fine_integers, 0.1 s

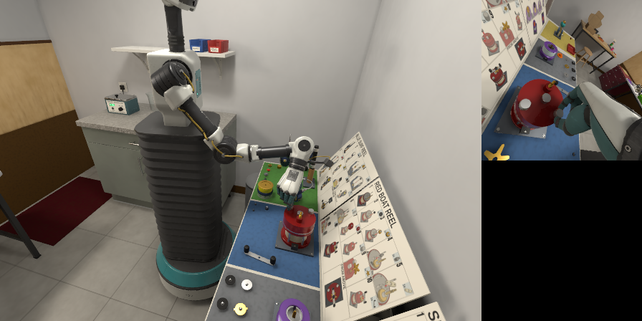R 483 -350 138, 0 -1 -100, -44 -90 1, 6, tips 14 32 124, 15 63 125, 7 45 63, -10 43 56, -22 42 51. Base. Camera 334 -1015 712, -6 86 -51, 100 8 2
48256,-34988,13774,30534,-7065,91,627,1394,3229,12407,1522,6253,12544,692,4459,6333,-991,4276,5613,-2181,4199,5123,0,0,0

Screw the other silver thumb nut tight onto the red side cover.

48238,-35059,13796,30717,-6685,59,0,1694,4429,12007,1722,5153,12144,685,4490,6407,-1006,4318,5645,-2101,4141,5188,2,-5,0
